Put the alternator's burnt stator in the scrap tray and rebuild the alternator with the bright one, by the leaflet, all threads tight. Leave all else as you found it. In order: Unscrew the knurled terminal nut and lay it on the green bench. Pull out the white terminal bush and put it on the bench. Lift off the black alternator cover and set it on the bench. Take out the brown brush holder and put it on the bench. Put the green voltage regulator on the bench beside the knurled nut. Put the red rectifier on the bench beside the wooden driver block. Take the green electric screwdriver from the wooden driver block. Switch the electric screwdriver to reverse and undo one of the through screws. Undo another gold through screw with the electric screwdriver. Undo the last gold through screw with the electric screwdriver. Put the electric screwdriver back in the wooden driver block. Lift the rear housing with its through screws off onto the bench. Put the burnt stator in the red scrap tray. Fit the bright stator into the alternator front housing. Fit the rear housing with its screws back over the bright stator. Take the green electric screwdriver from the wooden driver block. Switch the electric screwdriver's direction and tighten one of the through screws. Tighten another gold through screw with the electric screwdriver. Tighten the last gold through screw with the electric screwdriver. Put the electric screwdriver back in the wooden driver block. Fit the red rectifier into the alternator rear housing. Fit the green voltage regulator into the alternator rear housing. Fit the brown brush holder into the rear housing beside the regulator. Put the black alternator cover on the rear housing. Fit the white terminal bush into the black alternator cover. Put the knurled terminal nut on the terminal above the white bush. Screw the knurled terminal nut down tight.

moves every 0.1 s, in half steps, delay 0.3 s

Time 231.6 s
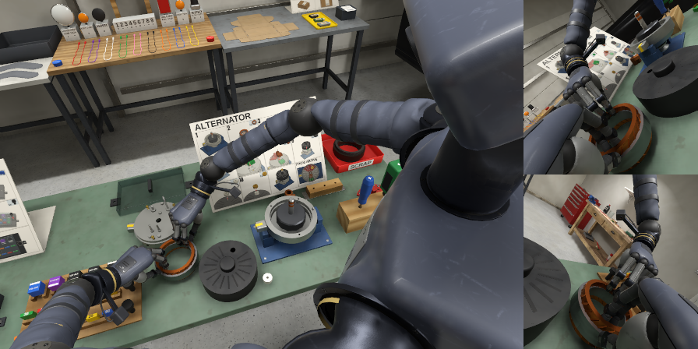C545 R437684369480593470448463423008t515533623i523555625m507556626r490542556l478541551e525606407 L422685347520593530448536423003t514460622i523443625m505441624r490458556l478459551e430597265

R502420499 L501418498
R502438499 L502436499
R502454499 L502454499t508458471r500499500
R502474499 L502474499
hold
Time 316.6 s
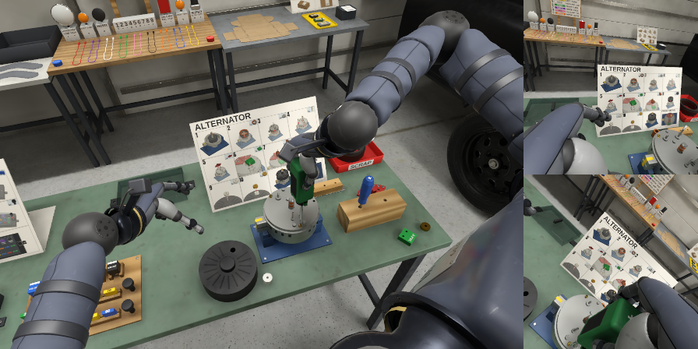C545 R516619363500600498456502590035t518522624i521572625m503572625r487567621l472568609e584562398 L457625349566571525536500407096t515512623i524394624m506394625r490460566l478461559e442592235

hold
R504504501501500502500e504498501
R508512500502500506500e509502504
R506516500e508508506
R502516501e501510504
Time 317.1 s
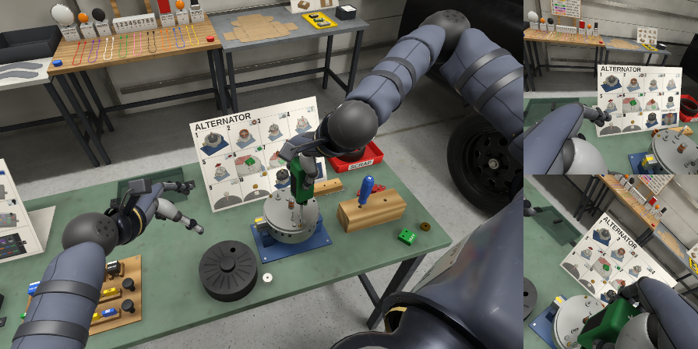C545 R515619363500600498456502590035t518522624i521572625m503572625r487567621l472568609e584562398 L457626349566571525536500407096t515512623i524394624m506394625r490460566l478461559e442592235

R501518502e499510502
R500518500e499510502
R501518498e496510501
R502518499e499506502
hold
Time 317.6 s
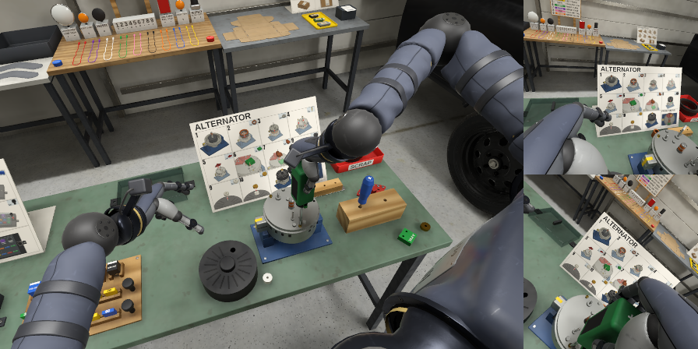C545 R516622364496600499456499590035t518522624i521572625m503572625r487567621l472568609e585563399 L457625349566571525536500407096t515512623i524394624m506394625r490460566l478461559e442592235

hold
R502518501
Rt507540485m501486496
R505518503t513540485i499479494
Rt519540484i498481494m499483495
